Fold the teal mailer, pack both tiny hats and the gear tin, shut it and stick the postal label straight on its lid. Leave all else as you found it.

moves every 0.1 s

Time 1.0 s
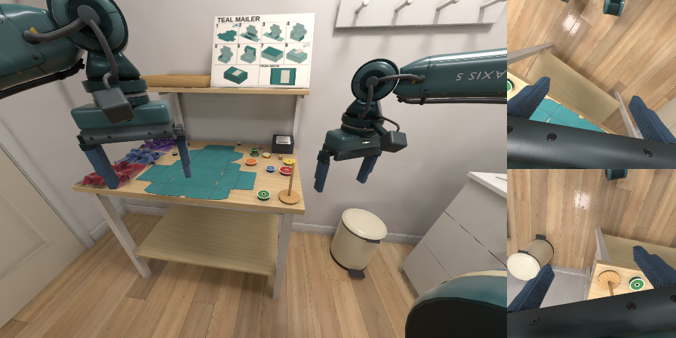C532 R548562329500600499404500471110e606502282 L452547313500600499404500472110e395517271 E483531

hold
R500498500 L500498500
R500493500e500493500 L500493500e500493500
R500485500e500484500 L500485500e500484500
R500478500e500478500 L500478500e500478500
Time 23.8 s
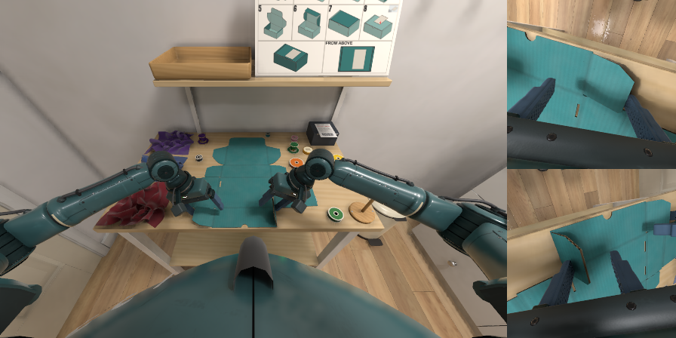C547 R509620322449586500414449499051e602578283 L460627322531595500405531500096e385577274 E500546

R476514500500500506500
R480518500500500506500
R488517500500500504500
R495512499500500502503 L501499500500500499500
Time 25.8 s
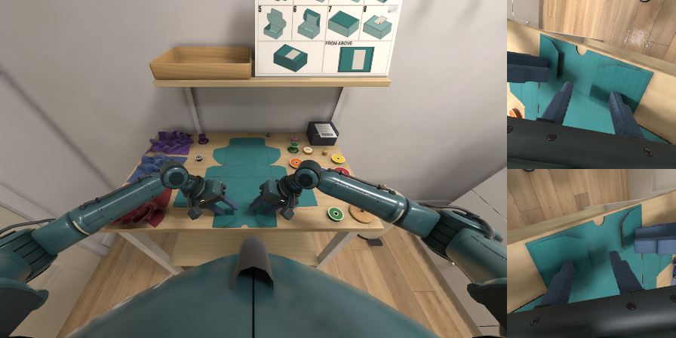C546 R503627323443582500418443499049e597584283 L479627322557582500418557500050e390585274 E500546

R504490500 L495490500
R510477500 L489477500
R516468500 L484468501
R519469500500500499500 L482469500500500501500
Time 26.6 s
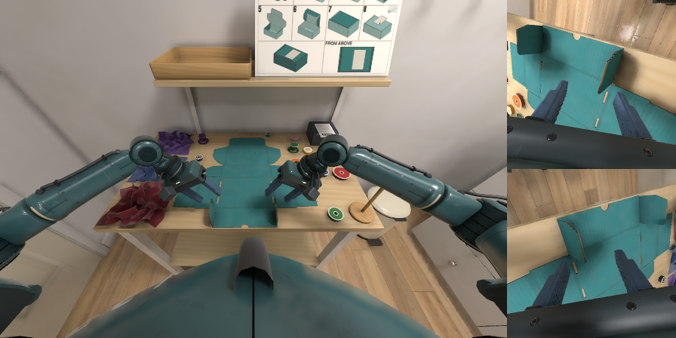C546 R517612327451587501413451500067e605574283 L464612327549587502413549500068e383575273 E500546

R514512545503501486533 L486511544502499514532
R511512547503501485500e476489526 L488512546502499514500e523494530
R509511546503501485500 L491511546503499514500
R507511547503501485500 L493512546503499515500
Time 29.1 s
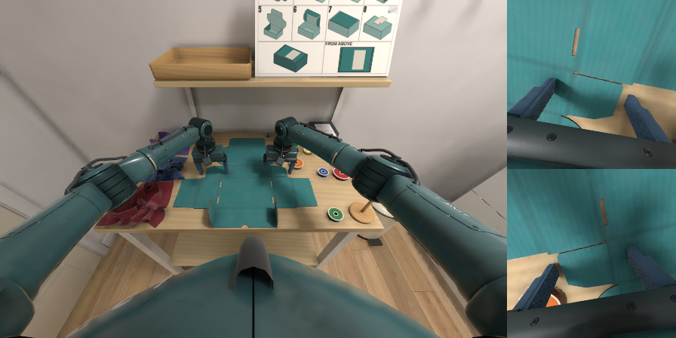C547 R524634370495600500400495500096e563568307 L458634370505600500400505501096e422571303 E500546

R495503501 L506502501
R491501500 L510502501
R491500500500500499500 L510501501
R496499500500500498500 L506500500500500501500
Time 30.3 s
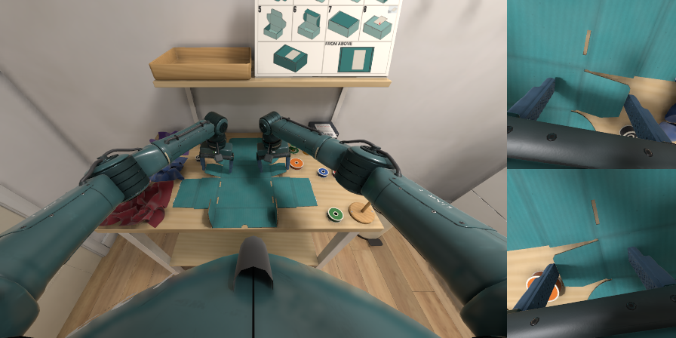C547 R521629370511599500401511500096e555564308 L461629370489599500401489500096e428567306 E500546

R511508500500500514500 L489508500500500486500
R505513500500500511500 L495513500500500489500
R501514499500500507500 L499514500500500494500
R500510500 L499510500
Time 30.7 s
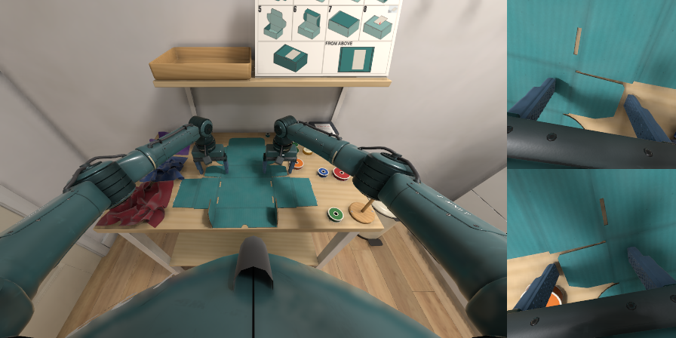C547 R524633370495600500400495501096e564567307 L457633370505600500400505500096e422570304 E500546

R500505500
hold
R500502500
hold
L501502500500500499500
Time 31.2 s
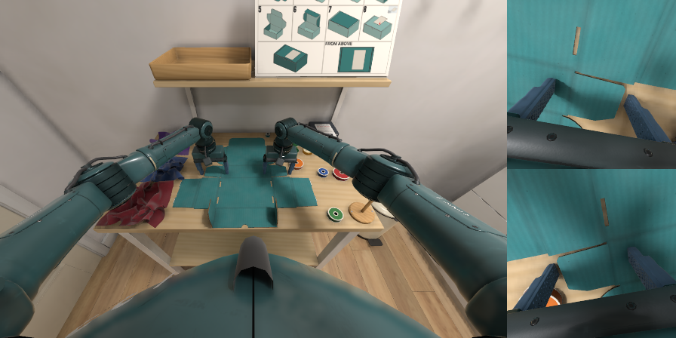C547 R524634370495600501400495501096e564568307 L457634370505600500400505500096e422570304 E500546

R495501501499499502500 L505501500500500497500
R491499501499499505500 L508499499500499495500
R490495501500499510500 L508494499500500490500
R495491500500500513500 L505490500500500487500
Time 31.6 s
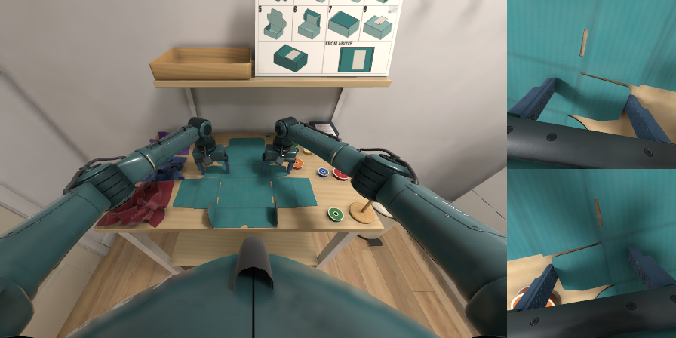C547 R522633371489599500401489500096e564568306 L459633370511599500401511500096e420571303 E500546

R497487500500500516500 L503486500500500484500
R496485500500499517500 L503486500500500484500
R495485500500499518500 L503491500500500489500
R494486499499500518487 L503496500
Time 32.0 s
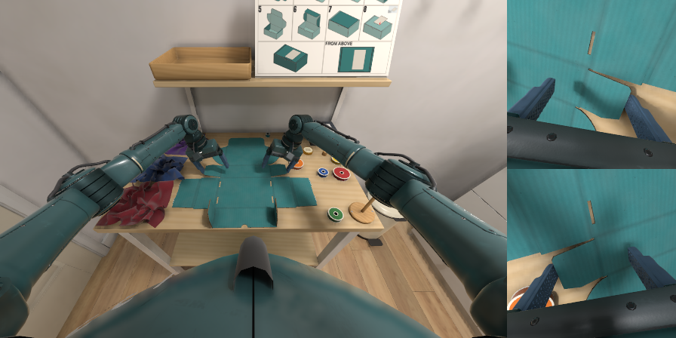C547 R521627371467594500406467500097e572570304 L459628370530595500405530499097e415572301 E500546

R493487499500500517500
R489489499500499515481
R488491500500499509500
R486494500500500504485
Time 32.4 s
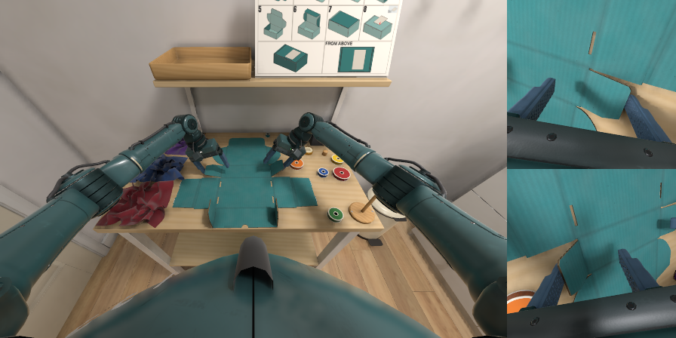C547 R518622371449586500414449499072e575572302 L460628370530595500405530499096e415572300 E500546

R483496499500500500500
R482497500500500499488
R478501500500500501500
R475506500500500504500e486501503
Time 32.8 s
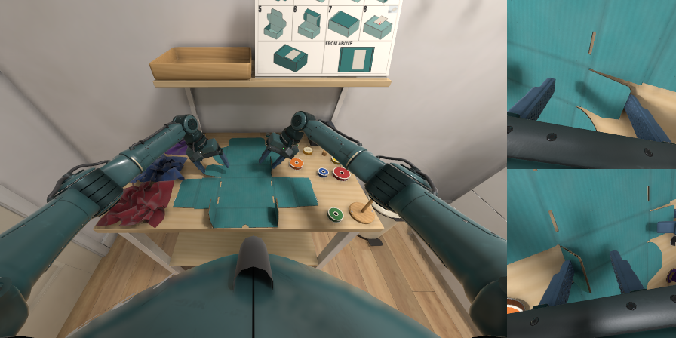C547 R510621371449586500414449500051e571572304 L460628370531595500405531500096e415572300 E500546

R476514499500500506500
R480518500500500506500
R487517500500500504500
R494512500500500502503 L501499500500500498500
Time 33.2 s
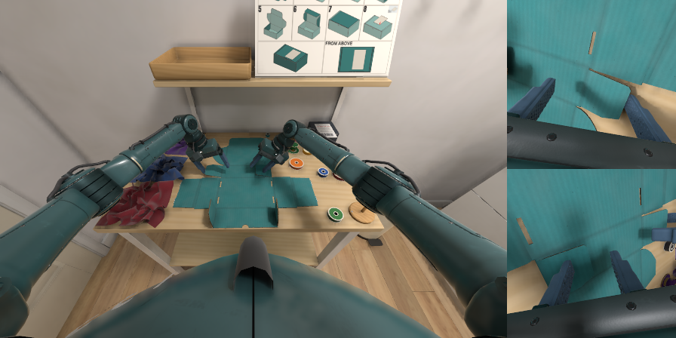C547 R502627371443582500418443500051e565574304 L460627370531595500405531499096e415572301 E500546

R498507500 L502494500500500493500
L504490501500500487488
R500507499499500500496 L505489501500500484500
L508490500500501485477
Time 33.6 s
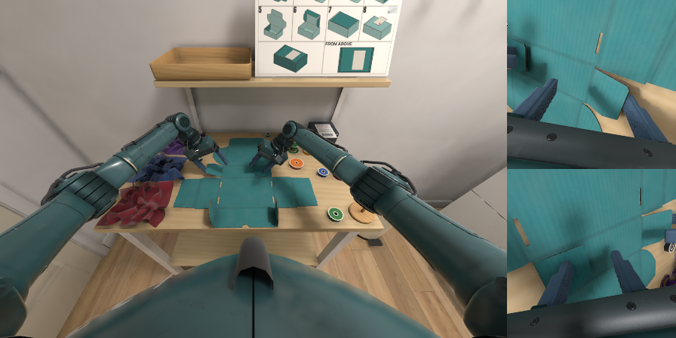C546 R502628371443582500418443500051e564574304 L461624371544590501410544499086e413573299 E500546

L512493500500501490500
L515495500500500496483
L516497501500500500500
L518498501500500501487
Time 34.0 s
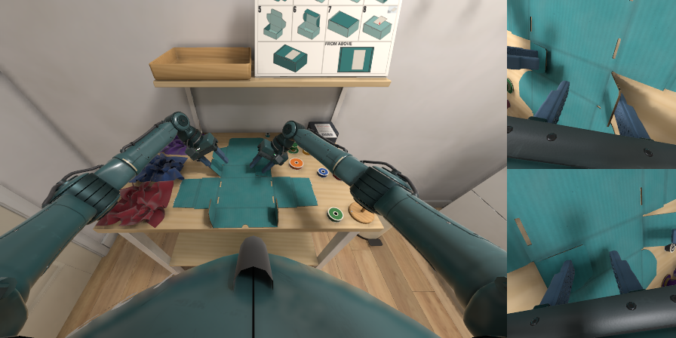C546 R502628371443582500418443500050e564574304 L466621370551586500414551500060e414574299 E500546

L522502501500500499500
L525507501500500497500
L524515500499500495500
L520520500499500494500
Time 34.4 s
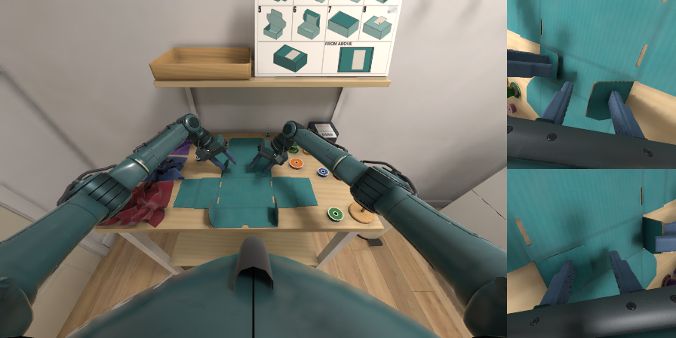C546 R502628371443582500418443500049e564574304 L476623370554584500416554500050e419576300 E500546

L512519500500500495500
L505513501
L501506501
R500503499 L500503500
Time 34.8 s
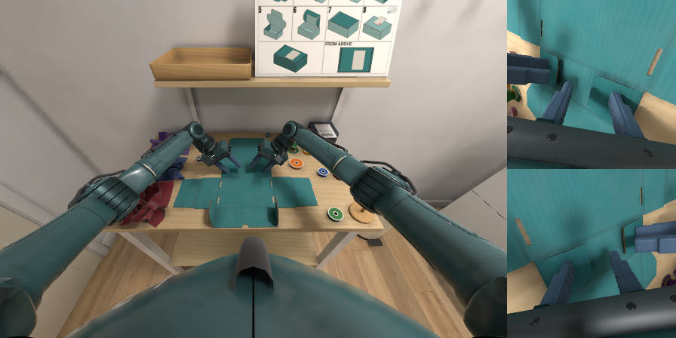C546 R502628371443582500418443500050e564574304 L479628371557582501418557500050e422578300 E500546

R505490497 L494489499e488495500
R512475495 L487474496
R519467490500500500500 L481465490500500501500
R521469484500500498500 L479468483500500502500
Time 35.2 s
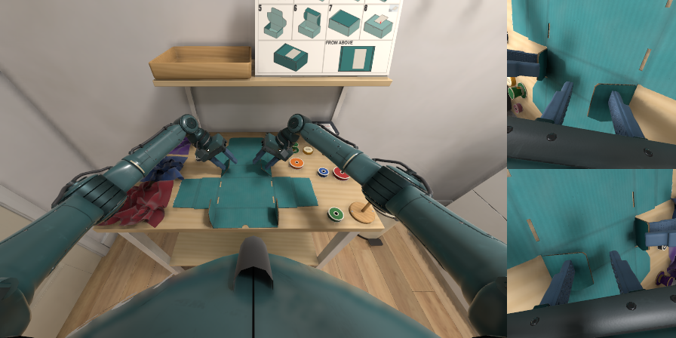C547 R506619369443582500418443500050e572573303 L474619368557582500418557500051e415575299 E500546

R524478477500500497500 L477477477500500503500
R525483472501500496480 L477483474500501504533
R525490466505502493500e544498480 L490491480501507506500
R522495464510503490500 L506498489503513508500
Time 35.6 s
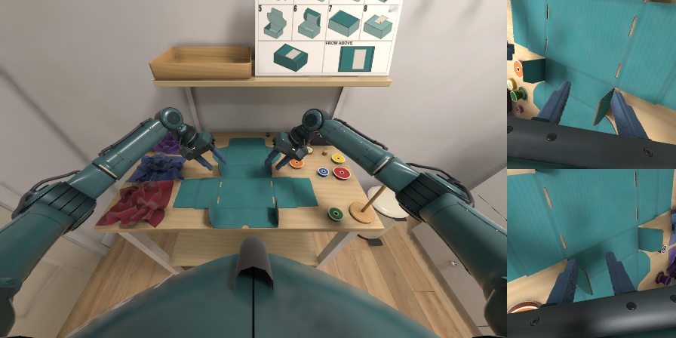C547 R517611358449586503414449499035e589572297 L467611359551586500414551503061e404574294 E500546

R516499461512503488500 L516503494504516509500
R510499460513504488500 L516504495504516509500
R502499458513504488500 L514503495504516509500
R498499458513503488500 L514503494505516509500
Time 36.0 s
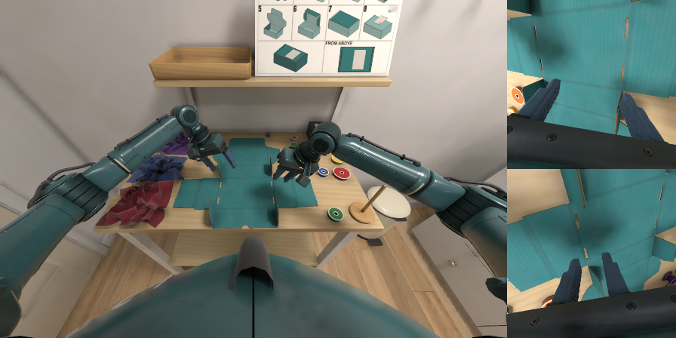C547 R521611341466591523406466496030e601572288 L473613356540592494412540526084e409572298 E500546

R495499458513503488500 L514504494505516509500
R495499459513504488500 L513506493504516509500
R494502460513504488500 L511507492504516509500
R494507460513504488500 L510508490505516509500
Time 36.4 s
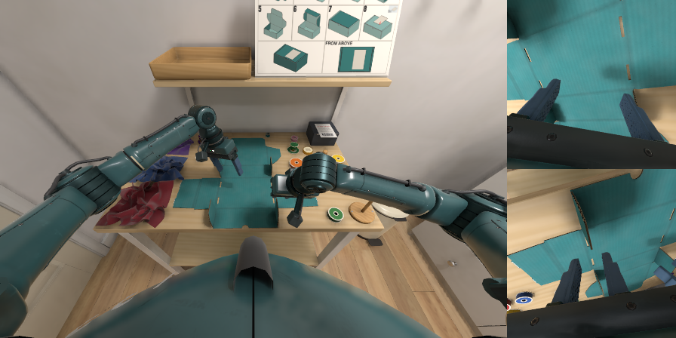C547 R519611324484590541401485496030e600575288 L478615353526596493417526549084e415571301 E500546

R495514462513504488500 L508509489505516509500
R496517467512503489500e476519504 L506510489504516509500
R498513479508502493500e483512503 L505511489504516509500
L504511489505516509500
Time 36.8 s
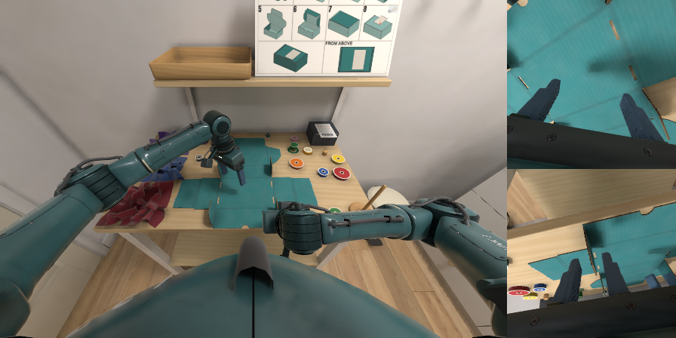C547 R518617310499583556400500499030e591582289 L481619349512599495428512568084e418570302 E500546

L504511489505516509500
R500500500 L503511490504515508500
L502507493502509505500
L501503497501503502500
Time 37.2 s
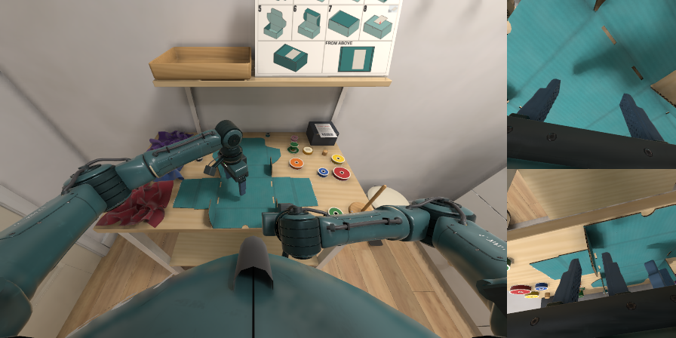C547 R518617310500583556400500500030e591582289 L482623345501600500442501582084e420571303 E500546

L500500500
L500500500500500500500
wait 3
R500499500
hold
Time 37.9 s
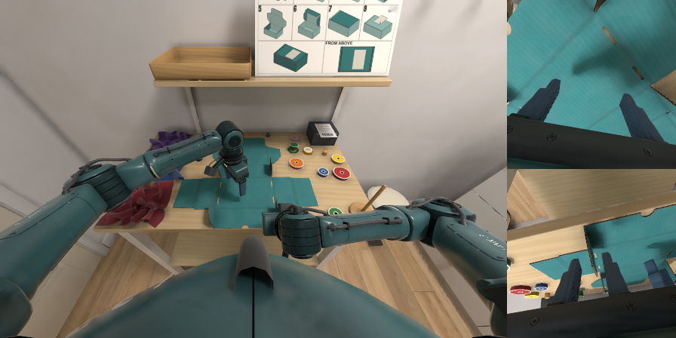C547 R518617310500583556400500500030e591582289 L482623345500600500442500582084e420571303 E500546

hold
hold
R503511508500499500496 L502516499
R505522515 L503530499500499500500e505509497
R505527518500499500495 L503530499
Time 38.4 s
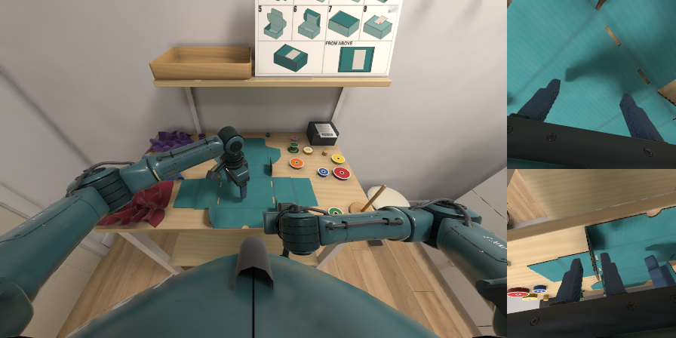C547 R519621313500583556400500499026e593582288 L483629344500600500442500581084e421573302 E500546

R501522515 L501518500
R500513508500499500495 L500513499
R500504503500500500500 L500512500
L500513500
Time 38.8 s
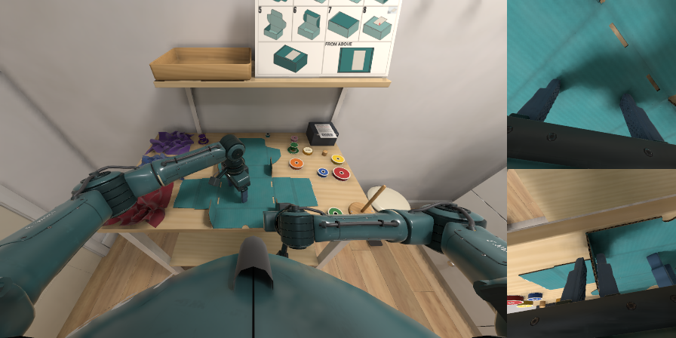C546 R519627318499583556400500498016e594583287 L483634345501600500442500581084e422575302 E500546

hold
R500501501500500500495
hold
R500500501500500500497
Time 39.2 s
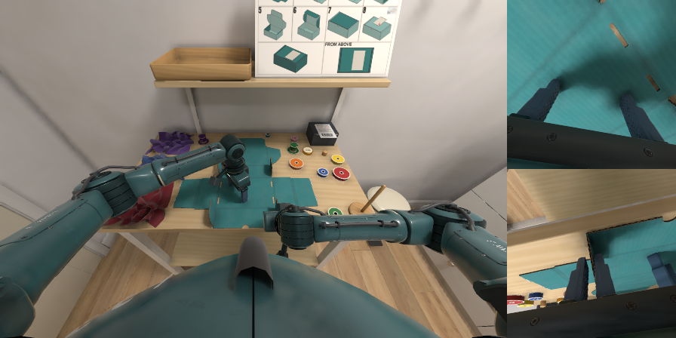C546 R519627318499583556400500498011e594583287 L483634345500600500442500581084e422575302 E500546

hold
R499500501500500500497
hold
R501500503
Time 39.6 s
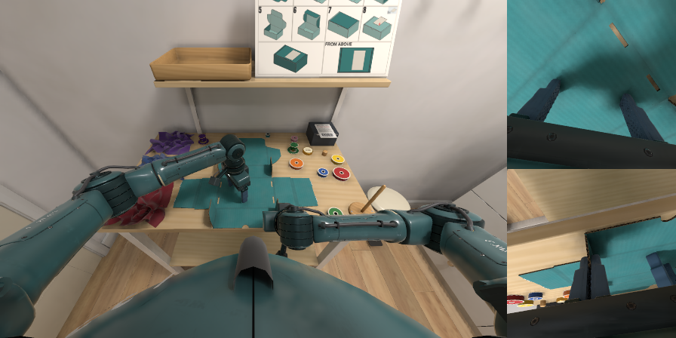C546 R519627318499583556400500499002e594583287 L483634345500600500442500581084e422575302 E500546

R501493510
R501486518498500500500
R500484522494500500505
R499485520490500500500 L499513498500501501500
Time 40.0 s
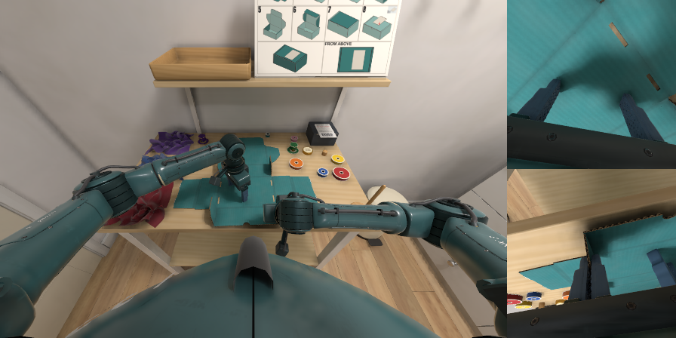C546 R519624321499587550400501498003e594580289 L483634345501600500440500580083e422575302 E500546

R499490518486501500500 L499513497
R499492517484501500500e493487513
R499494516484501500500e492488513
R498496516484501500500
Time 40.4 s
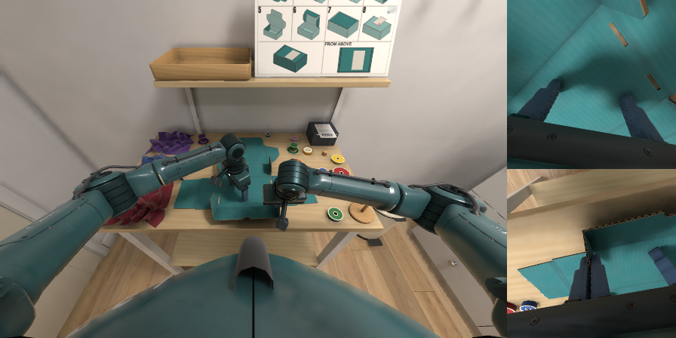C546 R519622325500597526400501497002e591575294 L483634346501600500440500580083e422575302 E500546

R499498516483501500500
R499500516483501500500
R499502515483501500500
R499503515483501499500
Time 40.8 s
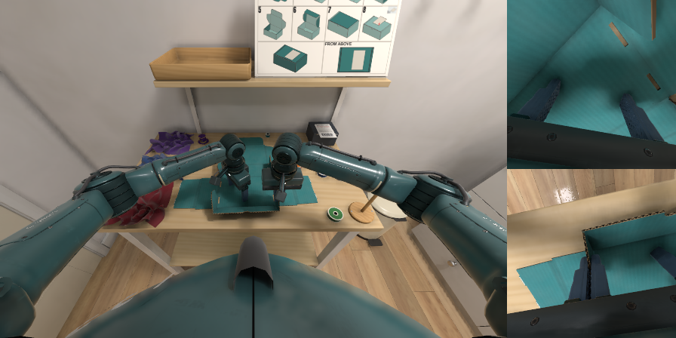C546 R519620330500600499400500497002e585573299 L483633346501600500440500580083e422575302 E500546

R500505515483501499500
R500507514483501499500
R500508514483502499500
R500510512482501499500e474492511
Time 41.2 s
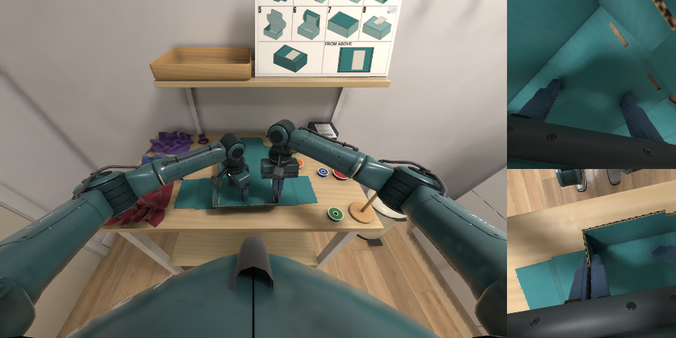C546 R519621334500596471400500498002e576572303 L483633346501600501440500580083e422575302 E500546

R501511512482501499500e472488512
R501512511484501498500
R501513508491501498500
R501512505498500499523
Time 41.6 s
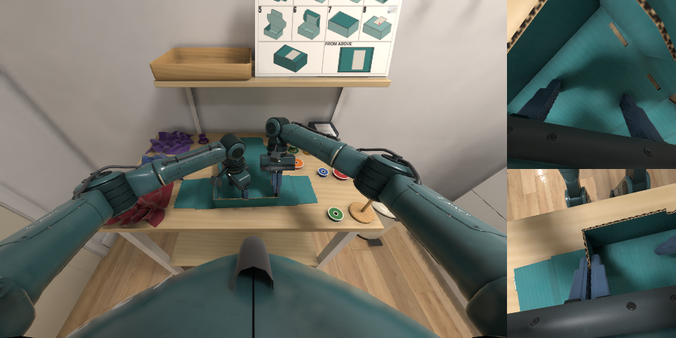C546 R519622337500586449400499498003e564567307 L484633346501600500440500580083e422575302 E500546

R501509502503500499500
R501503499507500499527
R500479502512500500500e527485500
R500464508517500501500e529475503
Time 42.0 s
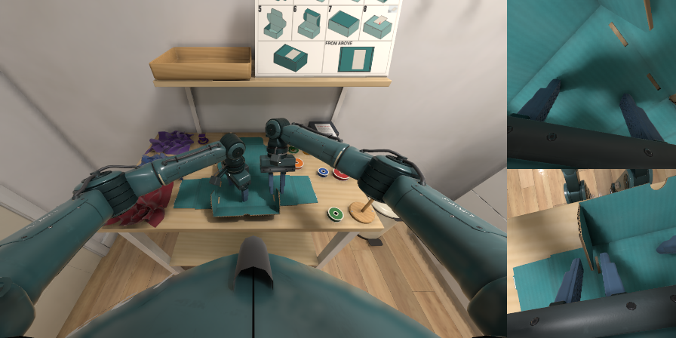C546 R519621337501590456400500498029e568566307 L483633346501600500440500580083e422575302 E500546

R500469524519500501500e517476504
R499484539519500501500e503483504
R499495548519500500500
R499499549519500500500
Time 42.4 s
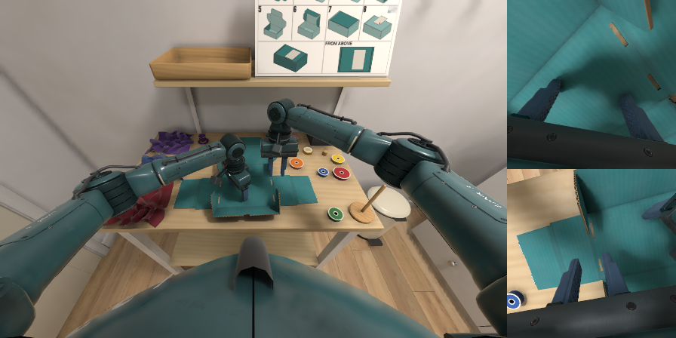C546 R519612351500599483400500498030e572558308 L483633346501600500440500580083e422575302 E500546

R498503548520500501500
R499507548519500501500
R499510546514499500500
R499511542508500500500
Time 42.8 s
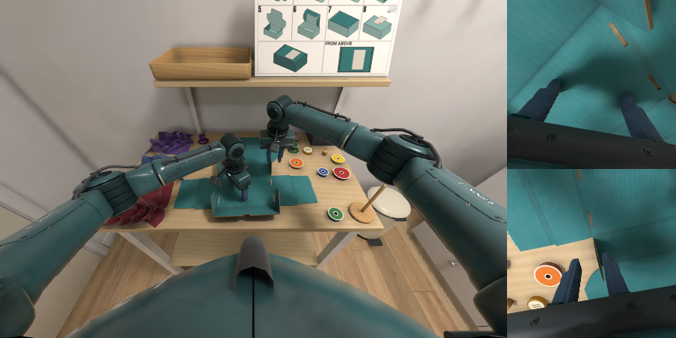C546 R518614370500600507400500498030e567557310 L483633346501600500440500580083e422575302 E500546

R499507527
R500503511501500500500
hold
hold
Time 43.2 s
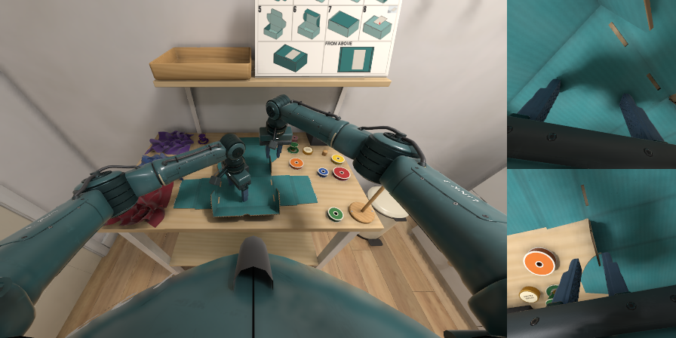C546 R518616377500599510400500498030e561557310 L483633346501600500440500580083e422575302 E500546

hold
hold
R500502501
R500503501
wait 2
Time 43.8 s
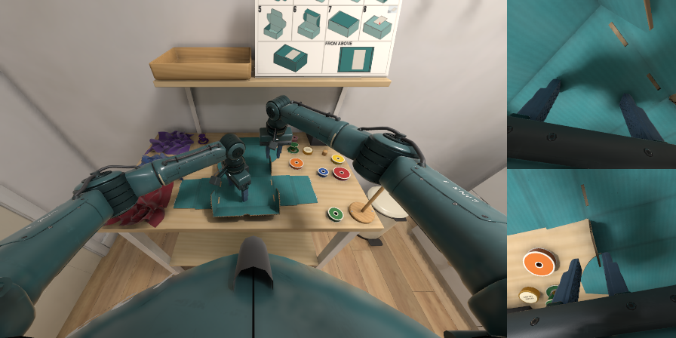C546 R518616377500599510400500499030e561557310 L483633346501600500440500580083e422575302 E500546

hold
R499512502500500500496
R499523504
R500529504500500500495
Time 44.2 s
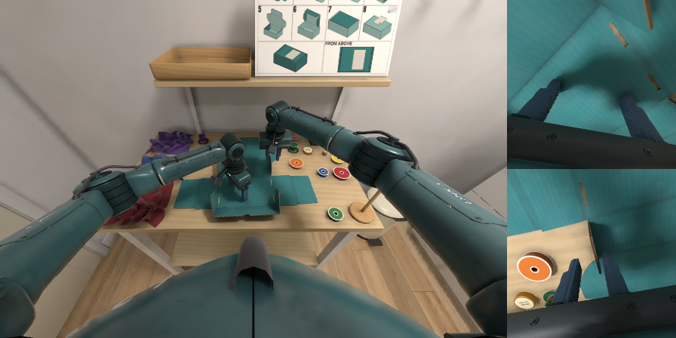C546 R518622377500599510400500499030e559559310 L483633346501600500440500580083e422575302 E500546

R500525503
R500516502
hold
R500501501500500500495
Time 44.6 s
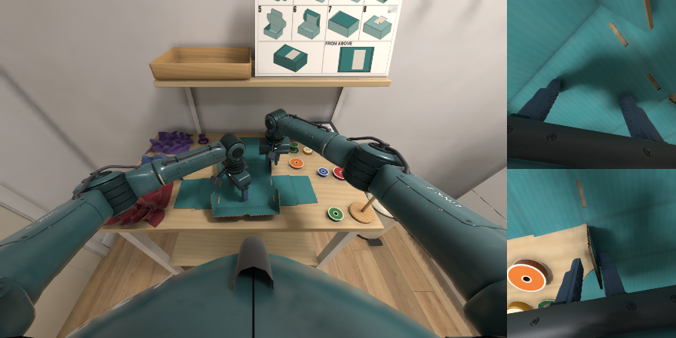C546 R518627378500599511400500499021e557562309 L483633346501600500440500580083e422575302 E500546

hold
R501501501500500500495
R500501501
R500501501500500500495
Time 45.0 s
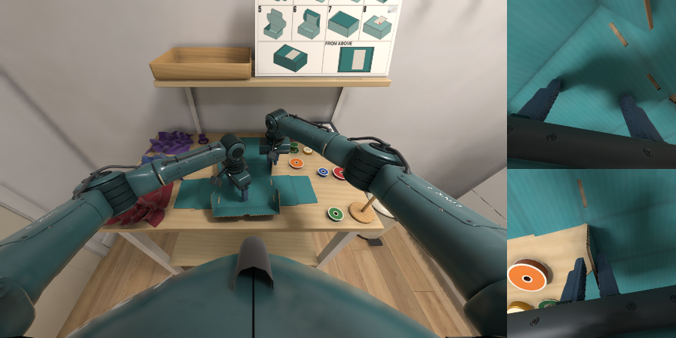C546 R518627378500599511400500499012e557562309 L483633346501600500440500580083e422575302 E500546

hold
R500501501499500500497
hold
R501501501500500500497
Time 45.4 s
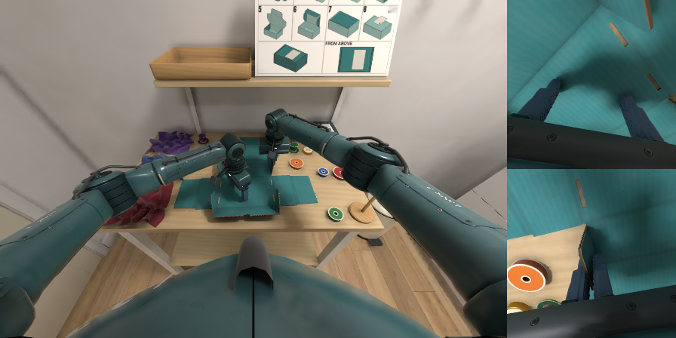C546 R517627378499599510400499498004e556562309 L484633346501600500440500580083e422575302 E500546

hold
hold
R504500501499501498500
R504493492493501498500
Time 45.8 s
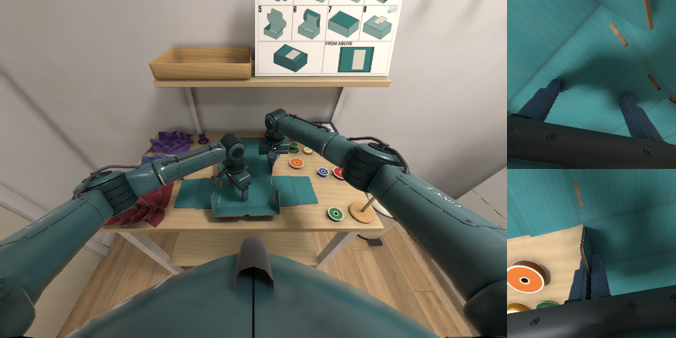C546 R517627377499600509400499498003e556562309 L484633345501600500441500581083e422575302 E500546

R504485482487500498500
R502481474485500499500
R500484470487500499500
R499491475498500500500
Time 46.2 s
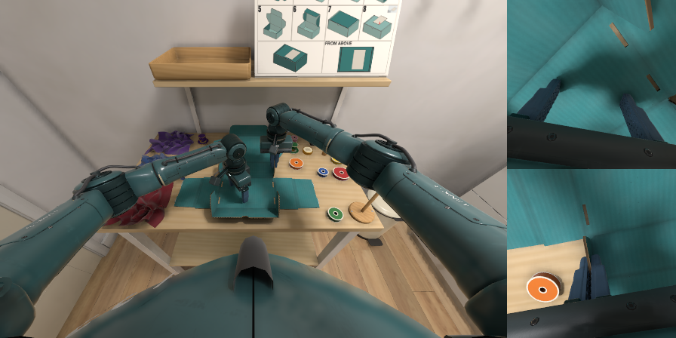C547 R519622368500600495400500500003e559561309 L484633344501600500444501583083e422575302 E500546

R497496481509500500500
R496498484515500500500
R495500485516500501500e534504491
R495502486517499501500
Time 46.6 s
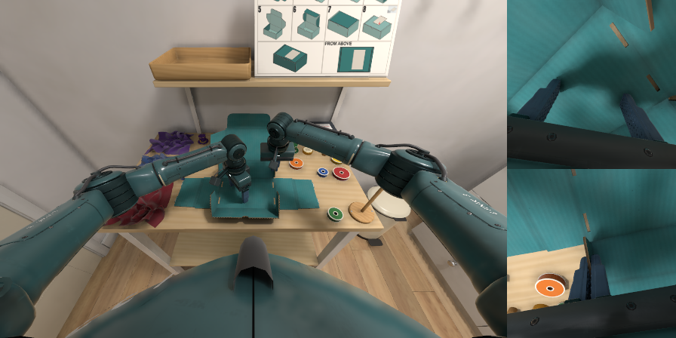C546 R519621363501598519400501503003e574564306 L484634344501600500444501583083e422575302 E500546

R495503486517500501500
R495505487516500500500
R495506487516500501500
R495507487517500501500
